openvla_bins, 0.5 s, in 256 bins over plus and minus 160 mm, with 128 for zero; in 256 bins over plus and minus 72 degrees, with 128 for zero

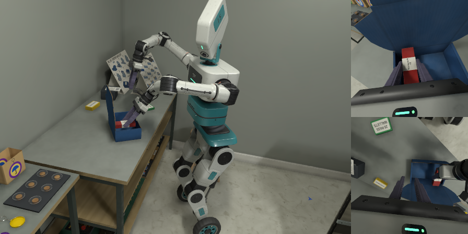R -287 -198 1651, -31 87 38, 29 47 -83, 35. L -303 36 1552, -66 74 11, -37 -46 81, 46. Base. Camera 1663, 9 -88 -46

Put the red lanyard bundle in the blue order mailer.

128 128 128 128 128 128 70 124 169 149 129 128 128 89 128 128 128
